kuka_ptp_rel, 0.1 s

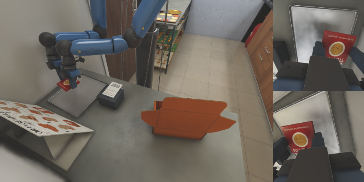R joints 12 3 105 6 -98 -3, 482 -274 114, 18 7 -98, -13 -99 -9, 0. L joints -43 27 70 -2 -86 36, 496 -163 113, 16 -11 -98, -12 -99 9, 0. Torso joints 810. Base. Camera 767 410 610, -59 -34 -73, -48 88 -2

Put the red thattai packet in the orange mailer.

L: GRIP(0.2)
SET_base({forward 0.0, left 3.4, turn_left 0.64})
